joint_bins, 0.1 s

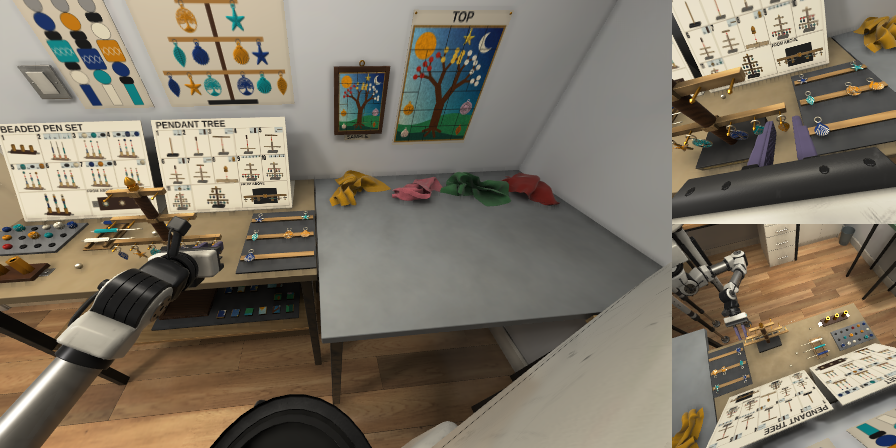R joints -95 83 80 140 116 46 -33, 701 69 95, 82 -32 -47, -36 -93 0, 24. Torso joints 463. Base. Camera 246 -37 483, 68 -33 -66, -44 -90 0

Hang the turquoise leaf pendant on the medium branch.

135 141 120 124 109 139 127 56 127 128 128 128
